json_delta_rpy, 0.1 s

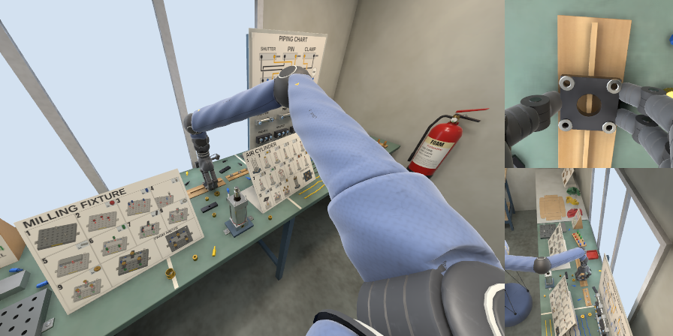R 899 -178 27, 0 -1 -100, -99 -12 0, 55, tips 0 -39 176, 15 39 178, -15 38 178. Base. Camera 136 -46 633, 73 -39 -57, -47 -88 0

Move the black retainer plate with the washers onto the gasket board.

{"arm": {"position": {"x": 0.4, "y": -0.2, "z": 0.9}, "grip": 0.39, "thumb": {"thumb_x": 0.0, "thumb_y": -1.6, "thumb_z": 0.0}, "index": {"index_x": 0.0, "index_y": 1.4, "index_z": -0.1}, "middle": {"middle_x": 0.0, "middle_y": 1.4, "middle_z": 0.0}}}
